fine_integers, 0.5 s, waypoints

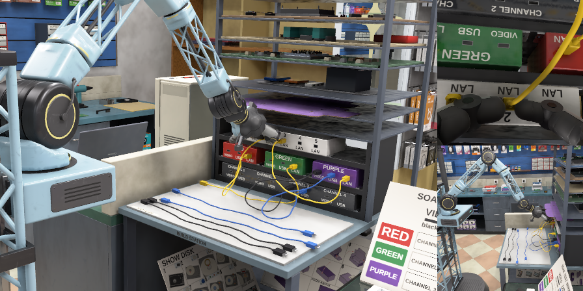R 923 83 208, 84 11 -52, -12 99 0, 9, tips 0 -17 157, 30 120 161, 0 15 160, -30 120 161. Base. Camera -443 -999 579, 71 67 -23, 69 -72 3
92350,8322,20777,-1321,21197,732,875,0,-1725,15742,3034,12025,16101,0,1479,15964,-3034,11966,16107,0,0,0

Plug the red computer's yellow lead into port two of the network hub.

90685,8137,21421,-1334,21207,751,2279,0,-2617,15782,3034,12482,15638,0,2128,15955,-3034,12665,15583,6,0,1
